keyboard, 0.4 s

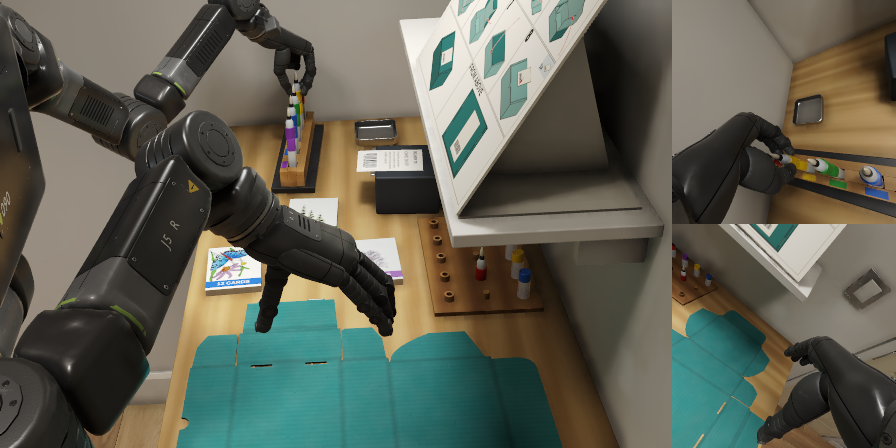R -40 545 681, 0 100 0, 100 0 9, 96, tips 15 -12 123, 21 106 124, 4 106 125, -13 107 122, -28 104 102. L -110 677 1544, -1 100 1, -84 0 -55, 8, tips 16 -35 123, 24 -58 125, 6 -59 125, -10 -40 58, -21 -41 53. Base. Camera 807, -3 54 84, 100 5 0

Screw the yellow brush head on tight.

R> w1 L> w1 e40 x8 thumb -1 12 4 index 2 -7 3 middle 0 -6 2 little 0 -1 -1
